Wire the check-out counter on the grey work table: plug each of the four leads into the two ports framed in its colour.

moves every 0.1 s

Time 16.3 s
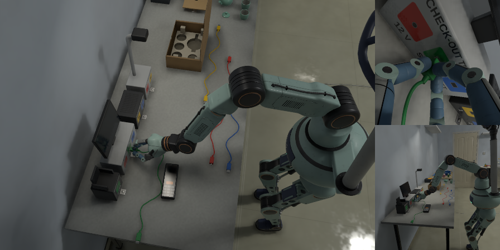C558 R447823416414549514490457590009t500482646i502500643m484508646e546718413

R506502499
R510503498500501499500t500501500m499500500
R511504498t500502500
R508504499
R503502500i509505502m502500500
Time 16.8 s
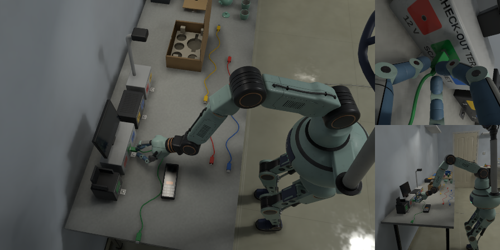C558 R451824415414550515490457590014t500481646i505503644m482509646e547717412

R501501500
Rt500499500i509505501
Ri506503501
R500501501t500504501i498499502m503499501
R500502502t500504501i498499502
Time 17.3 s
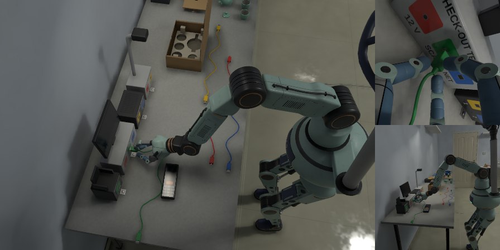C558 R452825415415550515490457590021t500481646i515508645m484509646e547717413

R499502502t500504501i497498501m503498501
Rt500506500i495497500m504498500
R500500500t500506500i494497500m505497500
Rt500501499m505497499
Ri499500499m505497500
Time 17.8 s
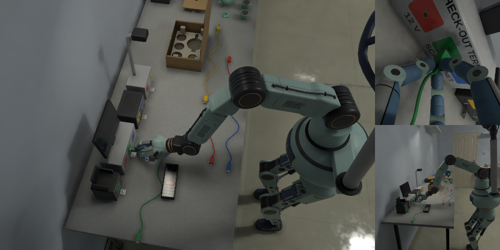C558 R452825415415550515490457590009t500488648i510506648m489506647e546718413

Rm506497499
Rt500504499i494497497m504498498
Rt500507498i489494495m508497495
R498499500
R497498500
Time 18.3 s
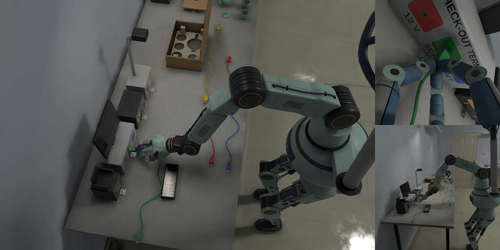C558 R452825416415550515490457590005t500489646i508504647m490505647e546718413

R495497500
R492496500m508497496
R489496500
R488497501t500506497
R488498502
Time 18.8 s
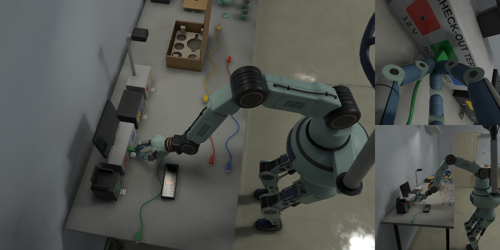C558 R451824415415551514490457590004t500488647i505503646m488504647e547717413

R490500502
R490500501
hold
hold
R493500501t500506498i497498498m508498497
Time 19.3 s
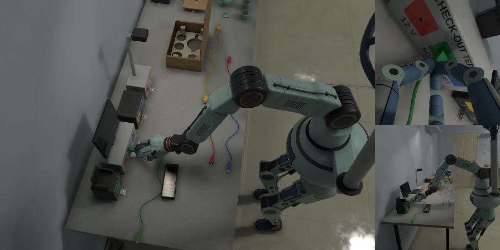C558 R450824415415551514490457590004t500488647i504502645m488504647e547717413

R495500501t500500499i503502500m503501498
R497501500t500495500i510506501m497504500
R499500500
R507495498t500489500i514508501m491508500
R516489495500499500500t500489500i509505501
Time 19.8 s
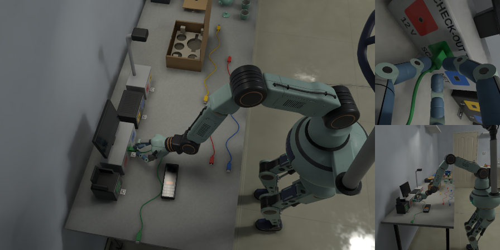C558 R452822415415550514490457590023t500480646i516509646m483510646e547716413

R521481485500493500500t500494500m495503500
R521475476500487499500t500499500
R514475470500481497500
R507478469500477497500
R502479468500475497500t500501500
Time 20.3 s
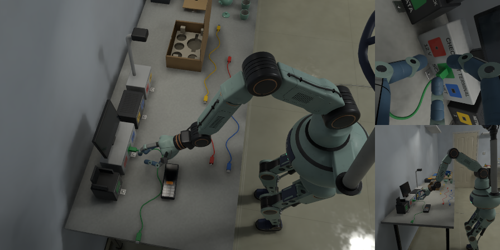C558 R460810400416553488462458582030t500476646i520511647m480511646e555703413

R499480466501474496500
R498484464501474496500
R498489463501474497500
R497495462502474497500
R497501462502474497500
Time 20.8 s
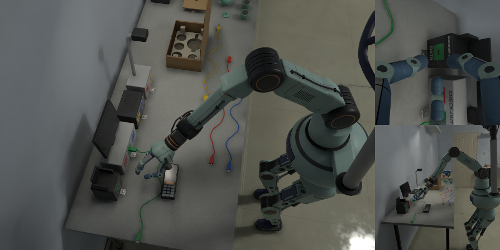C558 R459804381431557457430458558030t500477646i520511647m480511646e557700415

R497508462502474497500
R497513463502474497500
R496517465502474497500
R496520466503474498500
R497522467503475499500
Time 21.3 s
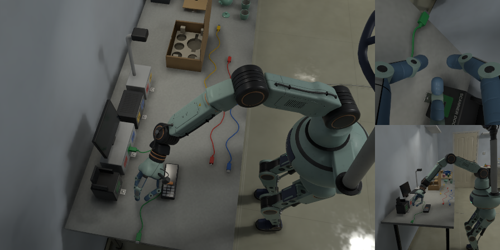C558 R458812359464563432409461512030t500477646i520511647m480511646e548715412

R497522467503476499500
R497524467503477499500
R497523469502481499500
R497520474501488500500
R497515481
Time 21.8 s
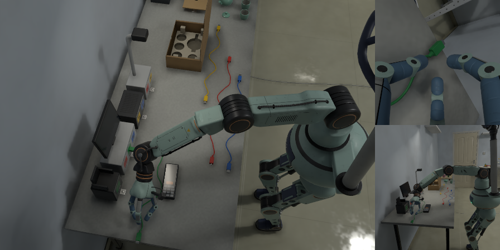C558 R458824343489567427409463480030t500477646i520511647m480511646e540742405

R498507491500499501500
hold
R500500499
hold
R500501499
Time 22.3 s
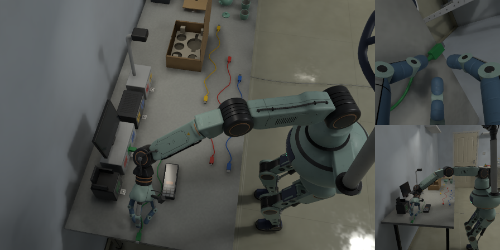C558 R457825341489567427410462479030t500477646i520511647m480511646e540745403

R498504494
R497509487
R497514482500501499500
R497516480
R497514483
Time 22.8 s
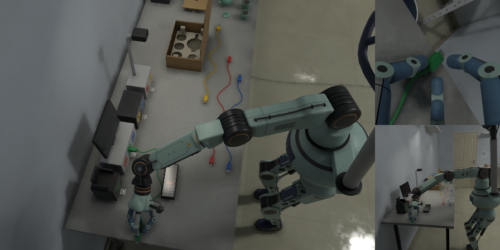C558 R456831334489567427409463479030t500477646i520511647m480511646e540755400

R498510489t500504500i495498500m504498500
R499505495
R499502498t500504500i495497500m504498500
Rt500504500i495497500m504498500
Rt500504500i495497500m504498500
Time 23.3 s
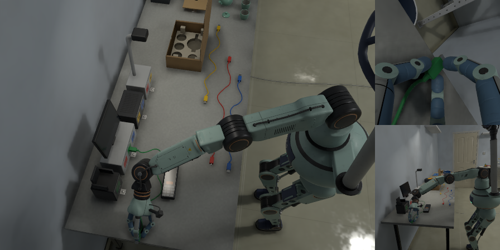C558 R455834331489567427409463480018t500483646i514508647m484509647e541762398

Rt500499501i495497500m500499500
Rt500498500i495497500m499500500
Ri495497500
Ri495497500
Ri495497499
